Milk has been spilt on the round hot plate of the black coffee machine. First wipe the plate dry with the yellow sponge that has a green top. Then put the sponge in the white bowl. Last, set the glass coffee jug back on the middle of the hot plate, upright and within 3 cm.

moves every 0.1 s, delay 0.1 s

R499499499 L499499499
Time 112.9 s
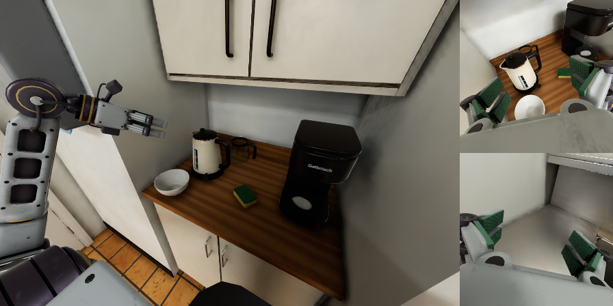C532 R662566259479536591597518515112e615618171 L441543358567548556568490427112e372603286

R499497499 L499497499
R499493499e500494500 L499493499e500494500
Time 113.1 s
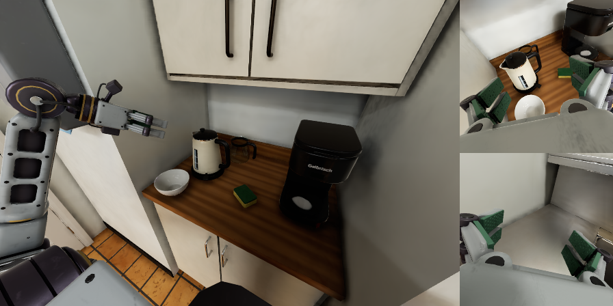C532 R662566259479536591597518515112e615618171 L441543358567548556568490427112e372603286

R500487499e500488500 L499488499e500489500
R500482499e500483500 L500483499e500483499
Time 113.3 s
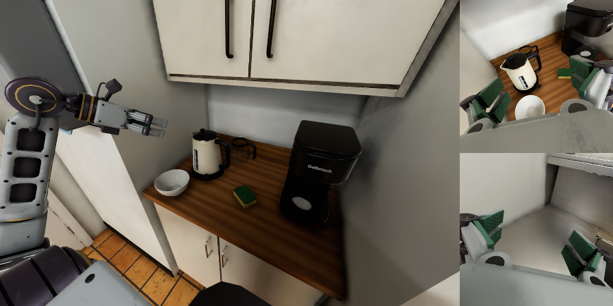C532 R662565259479536591597518515112e615619171 L441543358567548556568490427112e372603286

R499478499e501480500 L500479499e499479500
R499473499e503477500 L499473499e499475503
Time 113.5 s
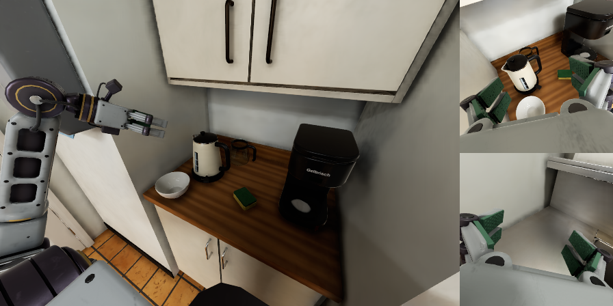C532 R662565259479536591597518515112e615619171 L441543358567548556568490427112e372604286

R499474499e502477500 L499474499e499476503
R499477499e501478500 L499477499e500478500
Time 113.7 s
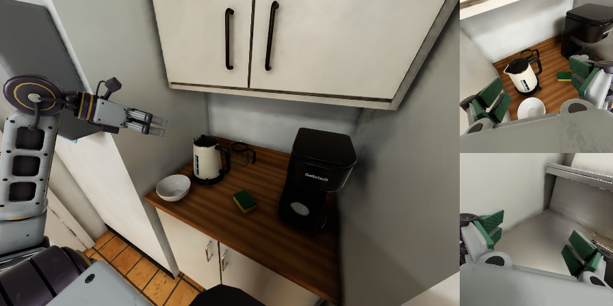C532 R662564259479536591597518515112e616619171 L441542358567548556568490427112e371603286

R499478499e500478500 L499477499e500478500
R500477499e500478500 L499476498e500478500
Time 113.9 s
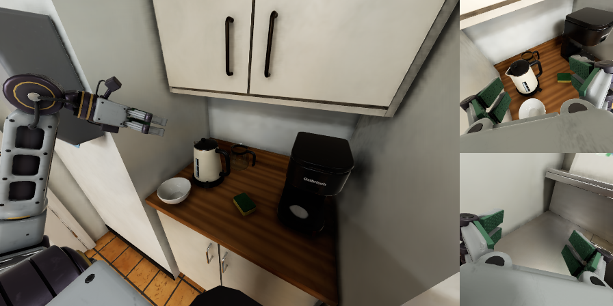C532 R662564259479536591597518515112e616618171 L441542358567548556568490427112e371603287

R500476499e501478501 L500477498e500478500
R499478499e500479500 L500479499e500480499
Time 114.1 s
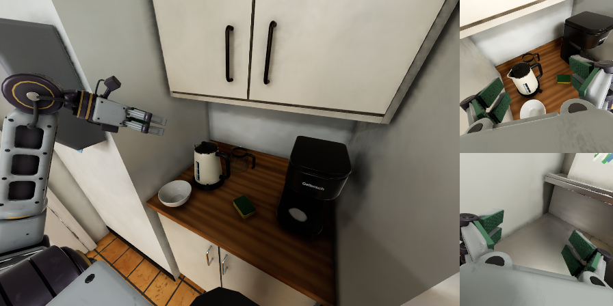C532 R662564259479536591597518515112e616618171 L441541358567548556568490427112e371602287

R499478499e500479500 L499478499e500479499
R499478499e500479500 L499478499e500478500
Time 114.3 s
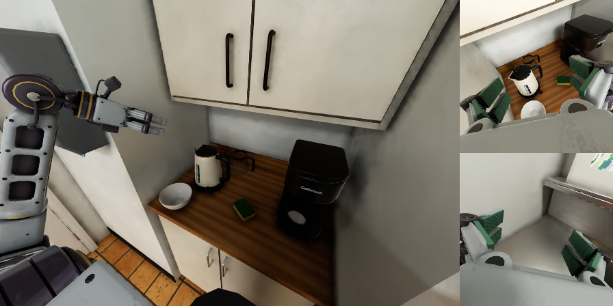C532 R662564259479536591597518515112e616618171 L441542358567548556568490427112e371602287

R499478499e500479500 L499479499e500479499
R499478499e500479500 L499478499e500479499
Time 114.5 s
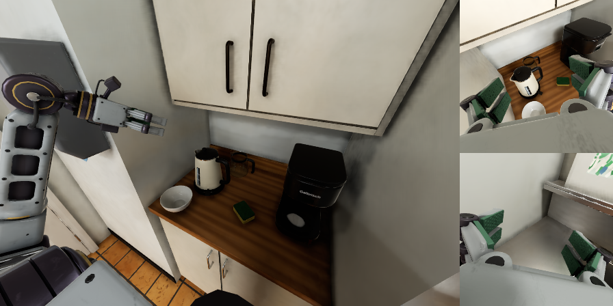C532 R662564259479536591597518515112e616618171 L441542358567548556568490427112e371602287

R500477499e500478500 L499476499e500478500
R500476499e501477500 L499476499e500477501
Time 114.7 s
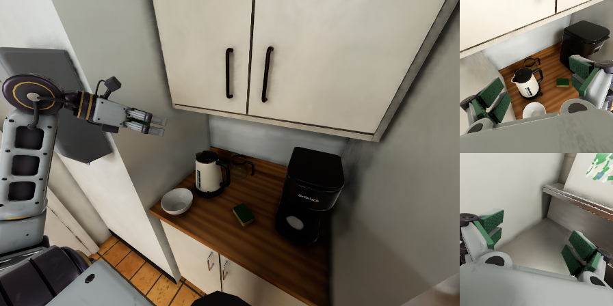C532 R662564259479536591597518515112e616618171 L441542358567548556568490427112e371603286

R499478499e500479500 L499479499e500479499
R499478499e500480500 L499479499e500479499
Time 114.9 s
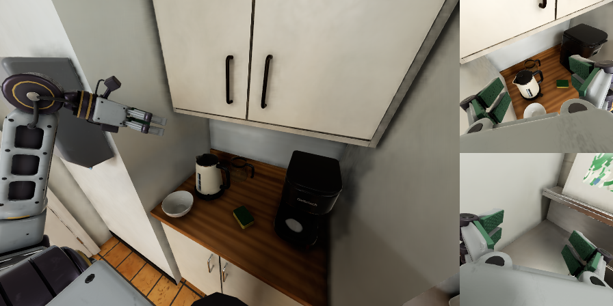C532 R662564259479536591597518515112e616618171 L441541358567548556568490427112e371602287

R499479499e499479500 L500478499e500479500
R499479499e499479500 L500479499e501479499
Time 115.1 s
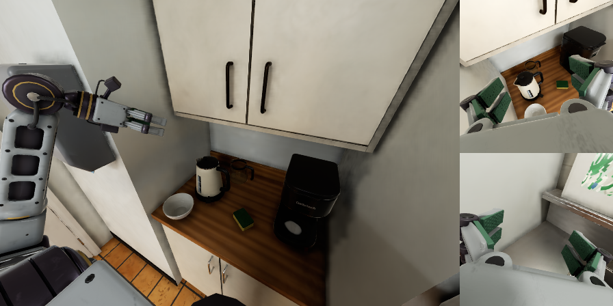C532 R662564259479536591597518515112e616618171 L441542358567548556568490427112e371603286

R499482499e497481500 L499482498e501482497
R499487498e497485500 L499487498e501487496
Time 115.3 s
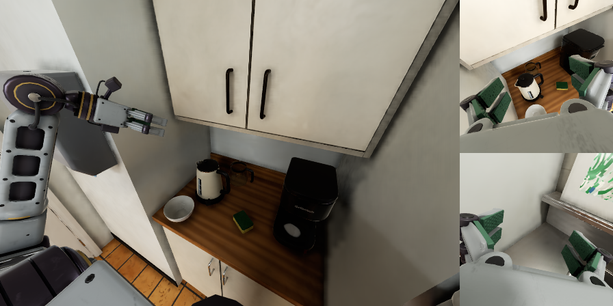C532 R662564259479536591597518515112e616619171 L441542358567548556568490427112e371603286

R499492498e498492500 L499492499
hold
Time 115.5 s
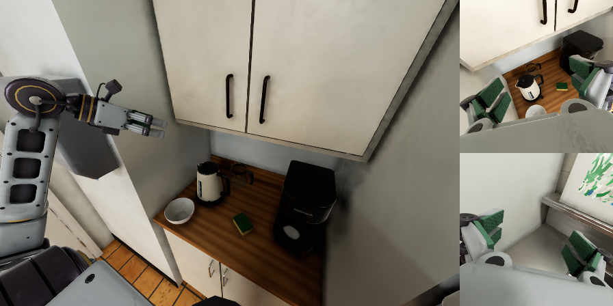C532 R662566259479536591597518515112e615619171 L441544358567548556568490427112e372603286

hold
hold
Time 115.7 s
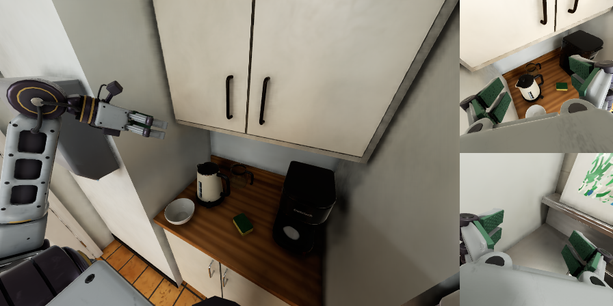C532 R662566259479536591597518515112e615619171 L441544358567548556568490427112e372603285

hold
hold
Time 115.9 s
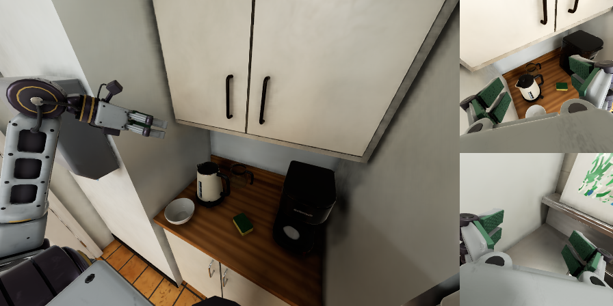C532 R662566259479536591597518515112e615618171 L441544358567548556568490427112e372603285

hold
L501499499
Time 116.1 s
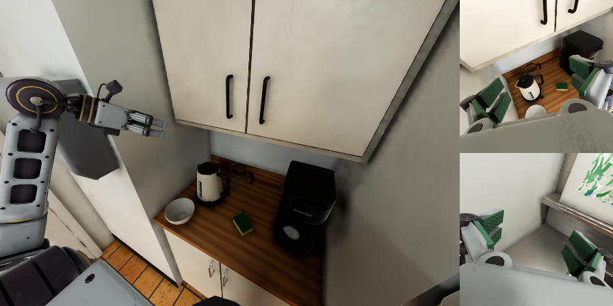C532 R662566259479536591597518515112e615618171 L441544358567548556568490427112e372603285

L503499500501502500500
L506500501501503500500
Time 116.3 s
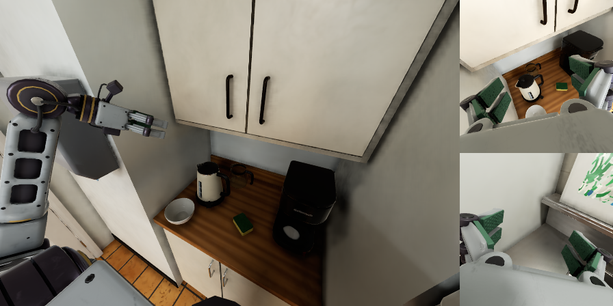C532 R662566259479536591597518515112e615618171 L441544358567548556568490427112e372603285

L509501501501504499500
L513502502501505499500
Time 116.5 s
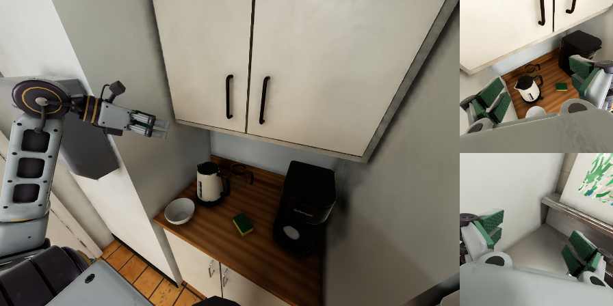C532 R662566259479536591597518515112e615618171 L443544358569548555566491425112e372603286

L515503503502507499500
L517503503503508499500
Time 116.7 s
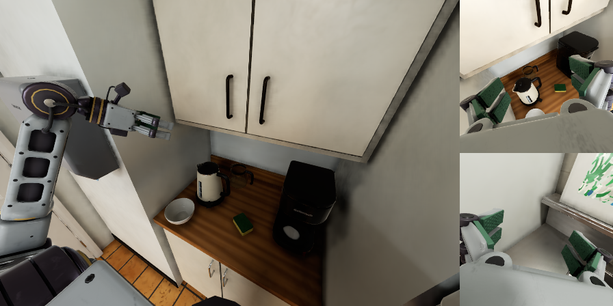C532 R662566259479536591597518515112e615618171 L446545359571547552563491423112e372603286

L520504503503508498500
L523505503502508497500e499498501
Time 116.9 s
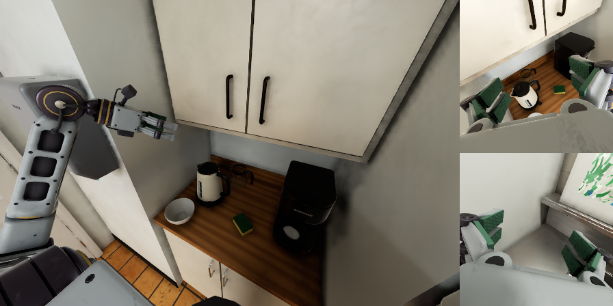C532 R662566259479536591597518515112e615618171 L450546360575546549558492419112e372603287

L525506503503509497500e499498501
L526508503503510497500e500499502
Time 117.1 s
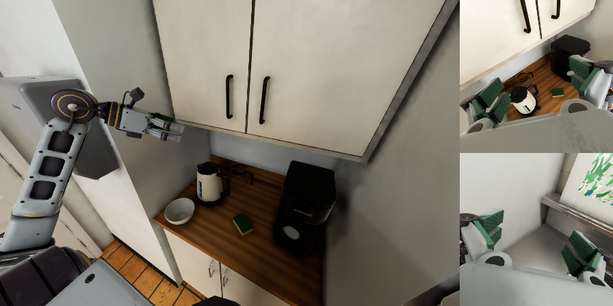C532 R662566259479536591597518515112e615618171 L456548361578543544552492415112e372603287

L527509502503510496500e501500503
L528510503503510495500e501500503
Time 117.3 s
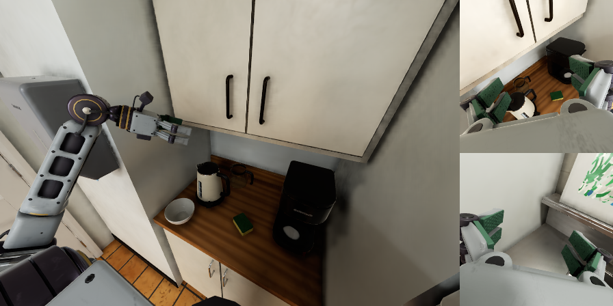C532 R662566259479536591597518515112e615618171 L461550362583541539545493411112e372602287

L529512503503510495500e501500503
L530513502503509494500e501499503
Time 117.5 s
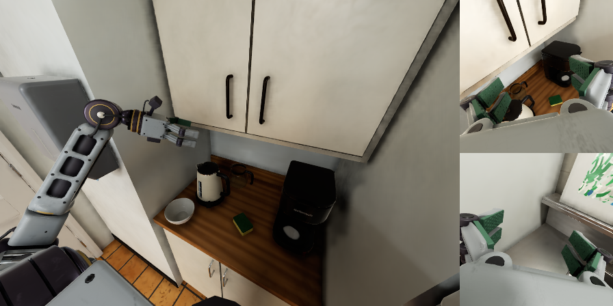C532 R662566259479536591597518515112e615618171 L468552363587537533538494408112e372602288

L530514501503508493500e501500502
L530516502503508493500e501500502
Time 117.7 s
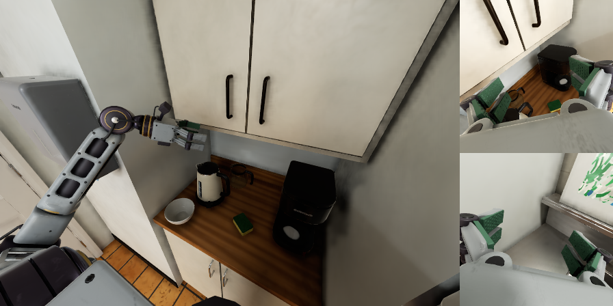C532 R662566259479536591597518515112e615618171 L475555363590533528532494405112e372602289

L529518502503507493500e501499503
L528519502503506493500e501499503
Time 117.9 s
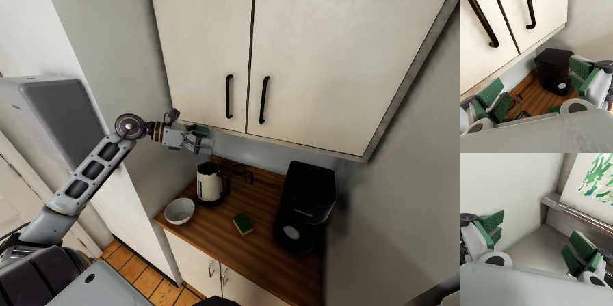C532 R662566259479536591597518515112e615618171 L481559364593528523526495404112e373602289

L528522502502505493500e501501503
L526523502501503492500e501500502
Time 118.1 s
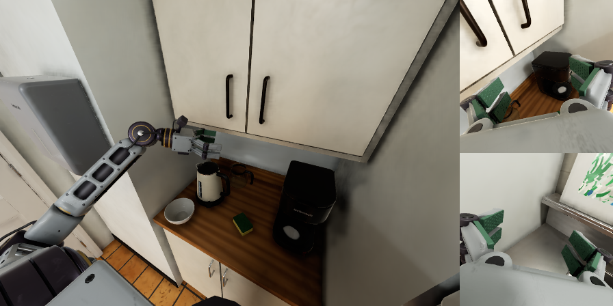C532 R662566259479536591597518515112e615618171 L488564365595523520521495402112e373601290

L524526502501502493500e501500501
L523529501501501494500e501500502
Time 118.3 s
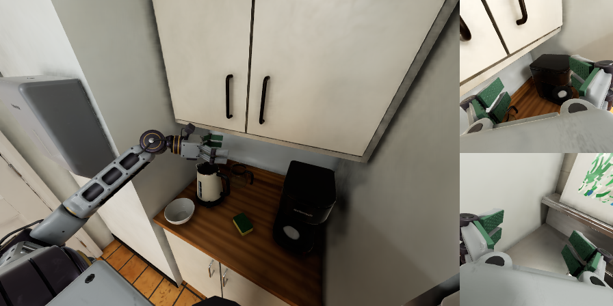C532 R662566259479536591597518515112e615618171 L493569366597517518519495402112e373601290

R499498499 L522530501501500494500e501499502
L520534502500498495500e501500502
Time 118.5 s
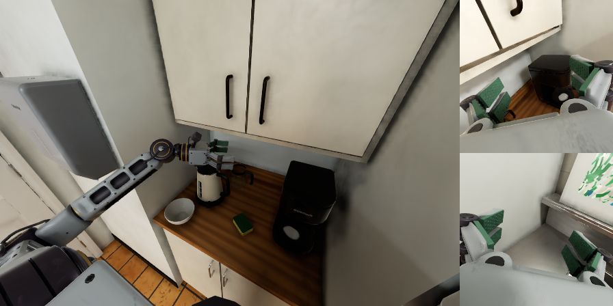C532 R662566259479536591597518515112e615618171 L498576366598513517518495402112e373601291

L517534502500497496500e501499502
L515537501500496497500e500500502
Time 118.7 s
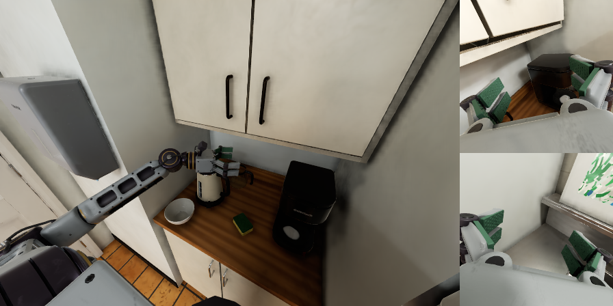C532 R662566259479536591597518515112e615618171 L503583367598510519519494402112e373602291

L513539500500495498500e500499502
L510541499499495499500e500499501
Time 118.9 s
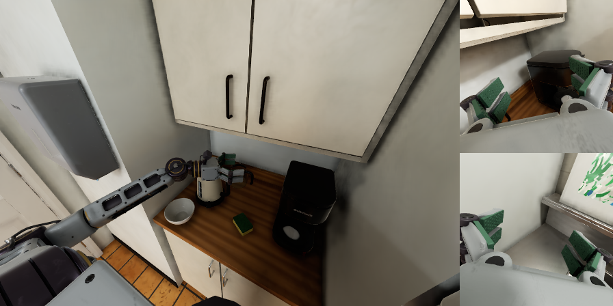C532 R662566259479536591597518515112e615618171 L506591367597508521522494403112e373601291

L508542498499494501500e500498501
L506542497500494502500e500498502
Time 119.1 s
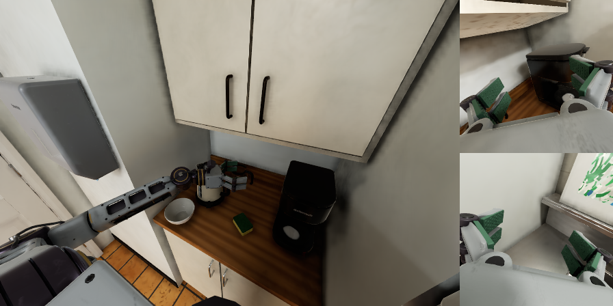C532 R662566259479536591597518515112e615618171 L508601368597508525526493404112e373602291

L504542496500494502500e500498503
L501542495499494503500
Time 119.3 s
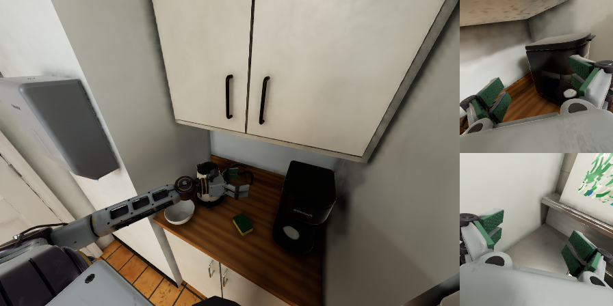C532 R662566259479536591597518515112e615618171 L510610367595509529530493405112e373602291

L499542494499494505500
L498540493499494505500e499496503
